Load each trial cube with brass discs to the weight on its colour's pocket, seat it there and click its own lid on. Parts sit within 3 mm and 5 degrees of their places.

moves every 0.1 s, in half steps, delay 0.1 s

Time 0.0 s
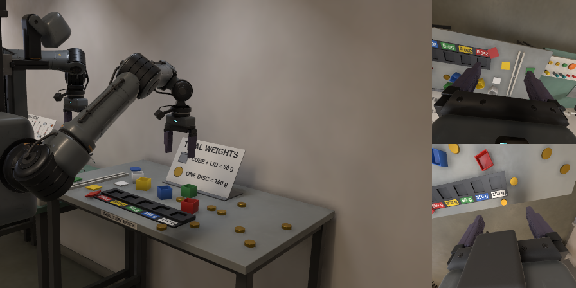C512 R469586606500600500579500438094e447517533 L362583669500600500421500562094e304514623

hold
R500496500 L500496500
R500486500e500486500 L500486500e500488500
R500474500e502472499 L500474500e498474501
R501464502e502462499 L501464502e500462500
R501454502e497458502 L500456500e502458499
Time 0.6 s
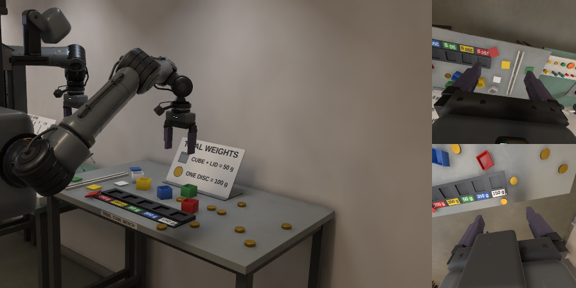C512 R469582606500600500579500438094e446514533 L362578669500600500421500562094e304511623

R500448500e494456502 L500448500e502454496
R500454500e496458501 L500452500e503456498
R500460500e498460501 L500460500e502460499
R500460500e500462500 L500462500e500462500
R500460500e500460500 L500460500e500460500
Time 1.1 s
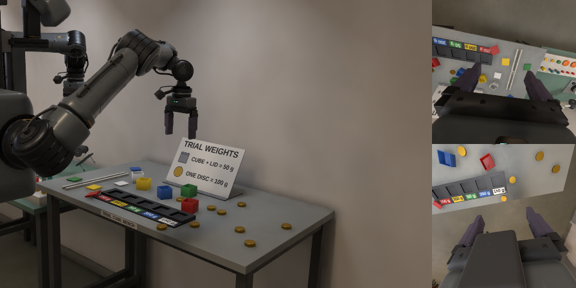C512 R469569606500600500579500438094e445502534 L362566669500600500421500562094e305499622

R500460500e500460500 L500460500e500460500
R500460500e500460500 L500460500e500460500
R500462500e500460500 L500460500e500460500
R500464500e502460499 L500462500e498462501
R500462500e502462499 L500464500e498462501
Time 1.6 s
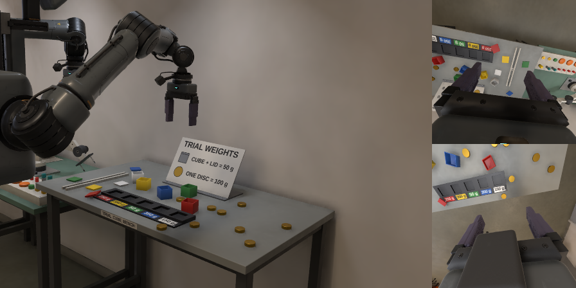C512 R469558606500600500579500438094e445491534 L362554669500600500421500562094e305488622

R500460500e500462500 L500462500e500460500
R500460500e500460500 L500460500e500460500
R498464501e504462499 L500464500e498462501
R500474500e509466498 L500474500e496466505
Re506480498 L500488500
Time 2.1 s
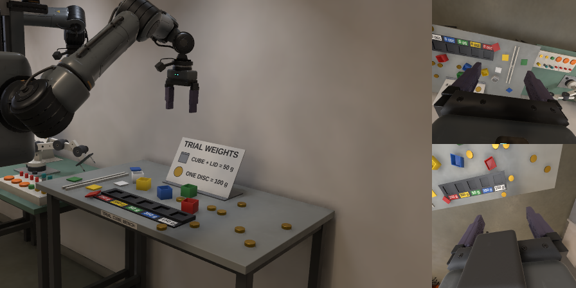C512 R469548607500600500579500438094e446480534 L362544669500600500421500562094e304477622

R500498500
hold
R500496500
hold
hold
